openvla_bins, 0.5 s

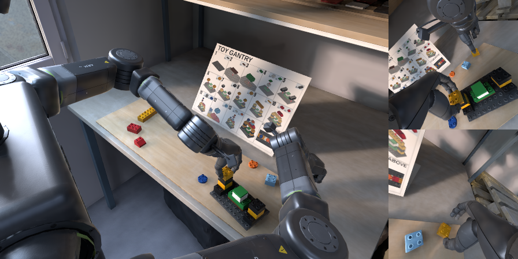R 322 153 833, 1 77 64, 93 -24 28, 53, tips 15 13 125, 24 81 125, 6 81 125, -9 40 65, -22 40 59. L 97 125 815, 1 77 64, -77 41 -49, 26, tips 14 -24 124, 24 -65 125, 6 -65 125, -10 -43 56, -22 -42 51. Base. Camera 705, 0 -78 -63

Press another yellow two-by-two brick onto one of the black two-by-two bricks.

128 128 128 128 128 128 143 128 128 128 128 128 128 128 128 128 128 128 128 128 128 128 129 129 129 129 128 128 29 129 128 128 128 128 128 128 128 128 128 128 128 128 128 128 128 128 128
